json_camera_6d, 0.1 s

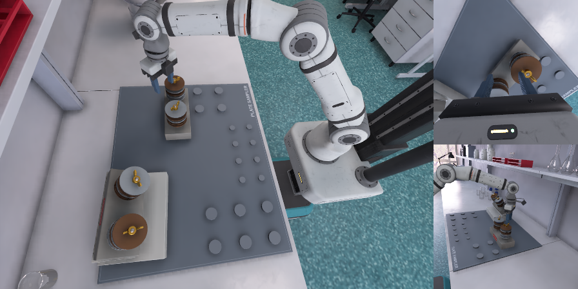R -188 -214 694, -9 44 89, 61 -68 41, 56. Base. Camera 710, 10 -45 -89
{"arm": {"position": [-0.188, -0.214, 0.694], "rotation": [-0.790, -0.578, 0.204, 0.605, -0.685, 0.406], "gripper": 0.056}, "base": [0.000, 0.000, 0.000]}

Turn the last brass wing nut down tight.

{"arm": {"position": [-0.201, -0.229, 0.702], "rotation": [-0.806, -0.562, 0.187, 0.583, -0.697, 0.418], "gripper": 0.056}, "base": [0.000, 0.000, 0.000]}
